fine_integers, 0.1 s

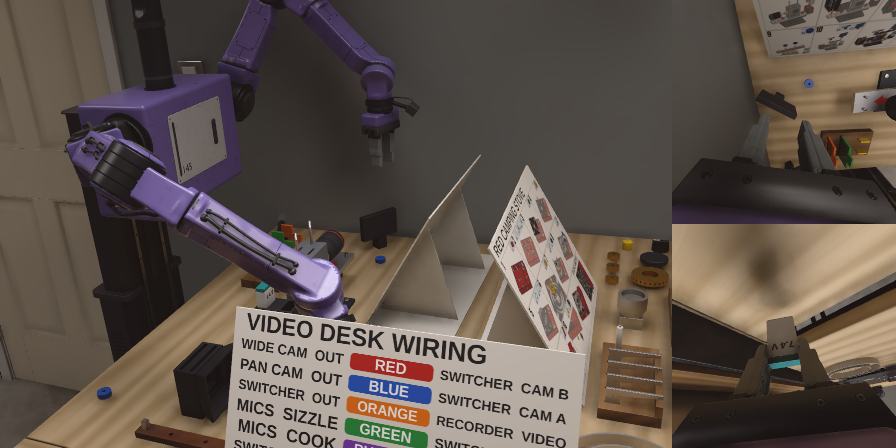R 670 -438 98, 50 -27 -82, 49 87 1, 37. L 430 339 252, 0 0 -100, -29 -96 0, 39. Base. Camera 986 -1230 755, -38 85 -37, 92 38 -8
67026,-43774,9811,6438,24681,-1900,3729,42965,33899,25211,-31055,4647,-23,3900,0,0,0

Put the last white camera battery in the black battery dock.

63529,-40719,11593,11003,23284,-3441,2748,42987,33977,25178,-31069,4649,-32,3900,-1,1,4
